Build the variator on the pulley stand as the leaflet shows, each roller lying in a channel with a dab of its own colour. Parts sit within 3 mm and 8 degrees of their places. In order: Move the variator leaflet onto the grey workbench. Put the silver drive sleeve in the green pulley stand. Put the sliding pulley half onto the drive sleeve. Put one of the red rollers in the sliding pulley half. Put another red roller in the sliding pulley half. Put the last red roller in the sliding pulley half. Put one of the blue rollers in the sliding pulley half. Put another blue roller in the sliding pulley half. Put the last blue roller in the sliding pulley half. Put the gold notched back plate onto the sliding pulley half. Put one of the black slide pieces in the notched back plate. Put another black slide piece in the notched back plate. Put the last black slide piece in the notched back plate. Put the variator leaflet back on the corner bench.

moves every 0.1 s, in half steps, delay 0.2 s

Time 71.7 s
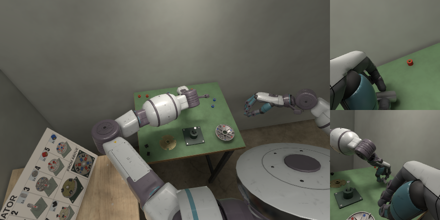C554 R610711395452586485430472566000t521550653i530565655m506563654e735689308 L531749443502599513534512407008t524464634i527426636m509444579e442686348

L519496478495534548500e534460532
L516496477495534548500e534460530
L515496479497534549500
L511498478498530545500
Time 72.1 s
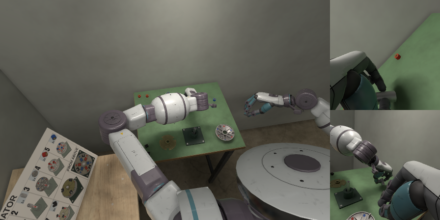C554 R610711395452586485430472566000t521550653i530565655m506563654e735690308 L534748438471595513506515401008t525464634i527426636m509444579e449678355

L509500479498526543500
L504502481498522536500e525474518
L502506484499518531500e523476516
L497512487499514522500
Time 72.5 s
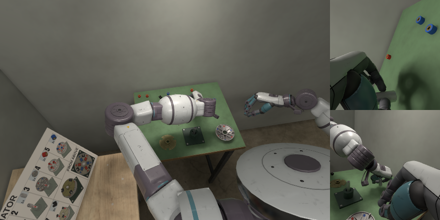C554 R610711395452586485430472566000t521550653i530565655m506563654e735690308 L535747434446582520480511403008t525464634i527426636m509444579e454672360

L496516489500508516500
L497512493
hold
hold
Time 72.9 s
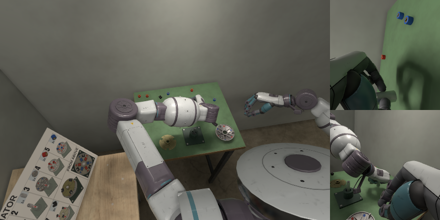C554 R610711395452586485430472566000t521550653i530565655m506563654e735689308 L534748432435571526469506405008t525464634i527426636m509444579e458669362

hold
hold
L500504500
L500508500
L500510500
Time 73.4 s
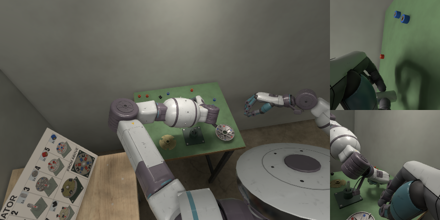C554 R610711395452586485430472566000t521550653i530565655m506563654e735689308 L534749432434571526469506405008t525464634i527426636m509444579e458670362

L500508500
L500506500
L500506500
L500506500
